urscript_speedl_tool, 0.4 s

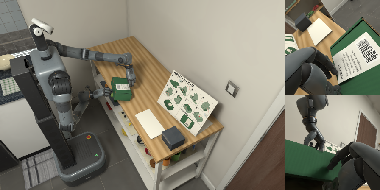R -262 1196 1210, 80 53 30, 59 -77 -23, 16, tips 17 22 124, 25 66 124, 6 44 74, -13 40 66. L -108 1163 1290, -6 99 13, -42 -14 90, 24, tips 17 -27 123, 25 -67 125, 6 -67 125, -13 -40 67. Base. Camera 2113, 0 71 70, 100 0 0

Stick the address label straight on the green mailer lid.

speedl(in_tool([-0.009, -0.011, 0.029, 0.00, 0.00, -0.05]), a=5) # right
rq_move(239) # right
set_thumb([0.000, 0.016, -0.001]) # right
set_index([-0.002, -0.014, 0.000]) # right
set_middle([0.000, 0.000, 0.000]) # right
set_ring([0.000, 0.000, 0.000]) # right
speedl(in_tool([0.000, 0.000, 0.000, 0.00, 0.00, 0.00]), a=5) # left
rq_move(193) # left
set_thumb([0.000, 0.000, 0.000]) # left
set_index([0.000, 0.000, 0.000]) # left
set_middle([0.000, 0.000, 0.000]) # left
set_ring([0.000, 0.000, 0.000]) # left
set_base([0.000, 0.000, 0.000])
